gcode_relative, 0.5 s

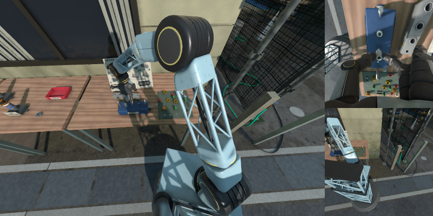R 482 588 971, -1 -1 -100, 96 29 -1, 12, tips 0 -18 176, 30 103 173, 0 17 178, -30 103 173. Base. Camera 11 222 1626, 56 13 -82, 23 -97 0

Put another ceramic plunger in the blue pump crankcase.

G91 G1 X-0.6 Y0.6 Z-4.3 A0.0 B0.0 C0.0 S0.0
